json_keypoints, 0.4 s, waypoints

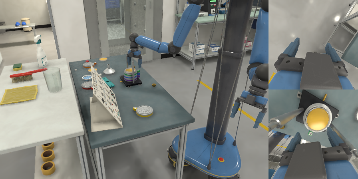R 217 -626 139, 1 0 -100, 11 -99 0, 93. L 548 317 225, 43 -6 -90, -14 -99 0, 93. Base. Camera 1448 486 822, -65 -59 -48, -66 75 -2
{"right": {"points": [216.8, -626.4, 259.4, 210.9, -570.2, 139.3, 223.8, -682.7, 139.4]}, "left": {"points": [496.1, 324.5, 333.4, 540.2, 261.3, 225.4, 555.7, 373.3, 225.4]}, "base": [0.0, 0.0, 0.000]}

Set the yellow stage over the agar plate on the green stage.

{"right": {"points": [196.9, -555.1, 270.8, 179.5, -502.1, 151.1, 214.5, -606.6, 150.5]}, "left": {"points": [495.7, 324.7, 333.5, 539.9, 261.5, 225.6, 555.4, 373.5, 225.5]}, "base": [-0.1, -0.1, 0.000]}
